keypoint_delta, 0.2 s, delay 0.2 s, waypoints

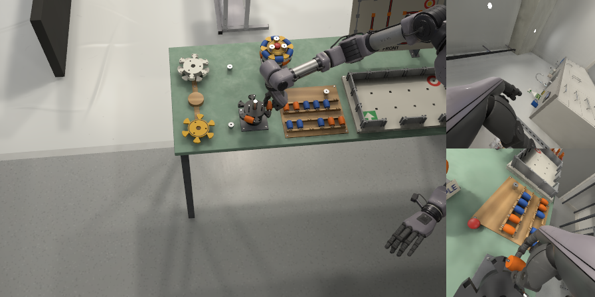R 220 1655 1202, -40 91 -4, 91 40 -9, 12, tips 14 28 124, 22 64 125, 5 45 63, -12 43 56, -28 40 51. L 572 1461 512, -44 65 -62, 64 71 29, 96, tips 15 12 123, 26 -105 124, 5 -106 125, -16 -106 122, -40 -102 103. Base. Camera 2556, 1 86 51, 100 -1 0

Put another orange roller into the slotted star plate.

R500498504511506493490496495t503511497i499488496m500499501r500500500l500499501 L500500500500500501500500500 B500500500
